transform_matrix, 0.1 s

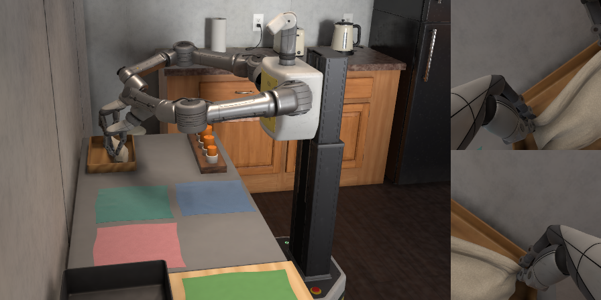R 756 -242 78, 11 0 -99, 99 0 11, 0, tips 17 43 134, 26 53 136, 5 53 134, -11 51 131. L 737 -39 65, 10 0 -99, -99 0 -10, 0, tips 17 -41 134, 26 -54 136, 9 -54 135, -11 -52 132. Base. Camera 728 1896 853, -21 -90 -38, -98 21 3
right matrix: -0.002 0.994 0.107 0.756 1.000 0.002 0.002 -0.242 0.002 0.107 -0.994 0.078; gripper: 0.000; thumb: 0.017 0.043 0.134; index: 0.026 0.053 0.136; middle: 0.005 0.053 0.134; ring: -0.011 0.051 0.131
left matrix: 0.000 -0.995 0.101 0.737 -1.000 0.000 -0.001 -0.039 0.001 -0.101 -0.995 0.065; gripper: 0.000; thumb: 0.017 -0.041 0.134; index: 0.026 -0.054 0.136; middle: 0.009 -0.054 0.135; ring: -0.011 -0.052 0.132
base: 0.000 0.000 0.000

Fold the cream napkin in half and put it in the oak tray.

right matrix: -0.001 0.994 0.109 0.764 1.000 0.001 0.002 -0.242 0.002 0.109 -0.994 0.071; thumb: 0.022 0.083 0.112; index: 0.018 0.030 0.123; middle: 0.005 0.043 0.129; ring: -0.011 0.052 0.131
left matrix: -0.001 -0.995 0.104 0.746 -1.000 0.001 -0.002 -0.039 0.002 -0.104 -0.995 0.058; thumb: 0.022 -0.080 0.113; index: 0.019 -0.031 0.124; middle: 0.006 -0.042 0.129
